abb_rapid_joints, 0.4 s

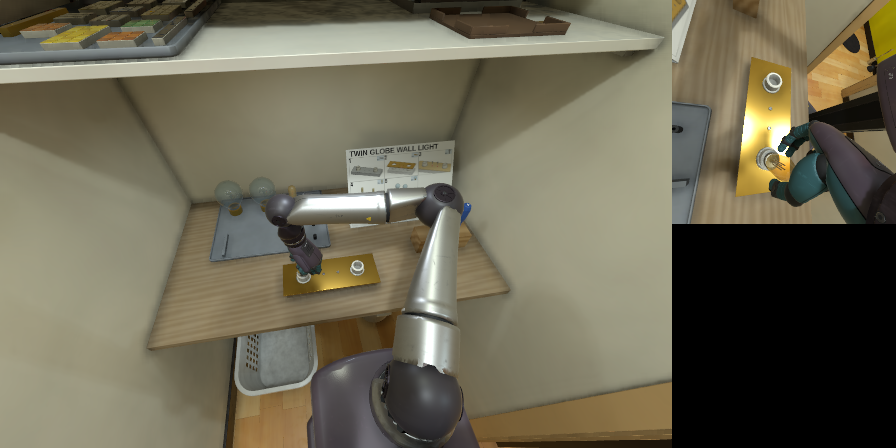R joints 24 76 88 104 107 -97 20, 445 181 959, 21 36 -91, -47 -78 -42, 40, tips 14 19 124, 24 74 125, 6 74 125, -10 41 62, -22 39 56. Torso joints 729. Base. Camera 20 142 1612, 65 -10 -75, -15 -99 0
MoveAbsJ [24.2,76.3,88.1,103.6,107.1,-96.6,19.6], vmax, fine, tool0;
g_MoveTo 40.1;
Set_thumb [14.4,19.1,124.3];
Set_index [23.9,74.0,124.8];
Set_middle [6.2,74.4,124.9];
Set_ring [-10.0,40.8,61.5];
Set_little [-21.5,38.8,56.1];
Set_torso [728.5];
Set_base [0.0,0.0,0.0];

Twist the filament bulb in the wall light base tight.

MoveAbsJ [27.2,77.3,89.8,108.1,93.9,-95.6,-38.3], vmax, fine, tool0;
g_MoveTo 39.8;
Set_thumb [14.5,19.5,124.3];
Set_index [23.9,74.2,124.8];
Set_middle [6.1,74.5,124.9];
Set_ring [-9.9,40.0,66.0];
Set_little [-21.5,39.8,59.1];
Set_base [0.1,0.0,0.0];
